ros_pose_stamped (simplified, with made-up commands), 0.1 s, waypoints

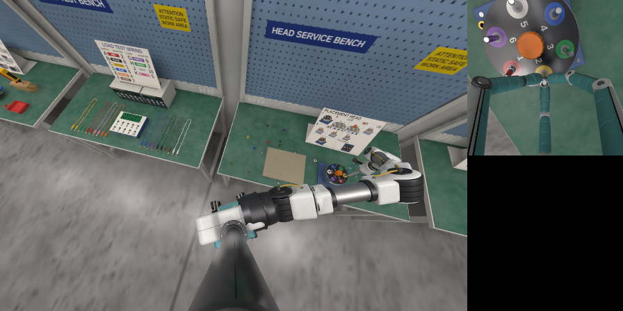R 77 -856 132, 3 -3 -100, 18 -98 4, 8, tips 0 -11 199, 8 5 199, -9 5 199. Base. Camera 26 -29 1180, 35 -9 -93, -26 -96 -1
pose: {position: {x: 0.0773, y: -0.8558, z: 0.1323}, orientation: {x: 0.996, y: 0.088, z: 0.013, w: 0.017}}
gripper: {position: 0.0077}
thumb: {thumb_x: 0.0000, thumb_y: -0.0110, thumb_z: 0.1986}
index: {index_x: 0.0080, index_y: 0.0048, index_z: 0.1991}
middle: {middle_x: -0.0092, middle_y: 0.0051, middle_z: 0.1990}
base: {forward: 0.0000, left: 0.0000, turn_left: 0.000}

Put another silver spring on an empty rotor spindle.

pose: {position: {x: 0.0776, y: -0.8570, z: 0.1077}, orientation: {x: 0.996, y: 0.088, z: 0.009, w: 0.016}}
gripper: {position: 0.0000}
thumb: {thumb_x: 0.0000, thumb_y: -0.0062, thumb_z: 0.1970}
index: {index_x: 0.0008, index_y: 0.0003, index_z: 0.1961}
middle: {middle_x: -0.0018, middle_y: 0.0008, middle_z: 0.1959}
base: {forward: -0.0003, left: -0.0005, turn_left: 0.001}
